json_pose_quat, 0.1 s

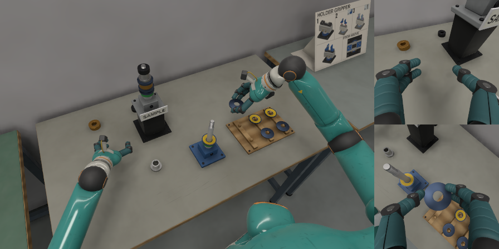R 559 -104 212, 35 39 -85, 84 -54 10, 44, tips 0 -31 145, 12 24 145, -12 35 147. L 571 340 92, 82 -22 -53, -26 -97 0, 61, tips 0 40 146, 12 -39 147, -12 -38 147. Base. Camera 41 234 824, 60 -18 -78, -26 -97 3
{"right": {"position": [0.559, -0.104, 0.212], "rotation": [0.089, -0.837, -0.472, -0.260], "gripper": 0.044, "thumb": [0.000, -0.031, 0.145], "index": [0.012, 0.024, 0.145], "middle": [-0.012, 0.035, 0.147]}, "left": {"position": [0.571, 0.340, 0.092], "rotation": [0.065, 0.868, -0.115, 0.479], "gripper": 0.061, "thumb": [0.000, 0.040, 0.146], "index": [0.012, -0.039, 0.147], "middle": [-0.012, -0.038, 0.147]}, "base": [0.000, 0.000, 0.000]}

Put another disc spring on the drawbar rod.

{"right": {"position": [0.549, -0.081, 0.252], "rotation": [0.088, -0.838, -0.471, -0.260], "gripper": 0.029, "thumb": [0.000, -0.022, 0.144], "index": [0.012, 0.023, 0.145], "middle": [-0.012, 0.023, 0.145]}, "left": {"gripper": 0.062, "middle": [-0.012, -0.039, 0.147]}}
